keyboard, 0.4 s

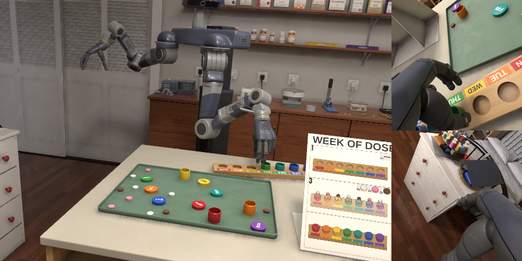R -523 189 1760, 0 100 0, -94 0 -35, 96, tips 15 -12 123, 21 106 124, 4 106 125, -13 107 122, -28 104 102. L 269 419 1179, 0 100 0, -8 0 100, 48, tips 15 -15 124, 24 -78 125, 6 -78 125, -10 -40 64, -22 -40 58. Base. Camera 1290, 2 27 96, 100 -7 0

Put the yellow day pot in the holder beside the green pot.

L> a93 r2 s30 ring 0 0 1 little 0 1 1
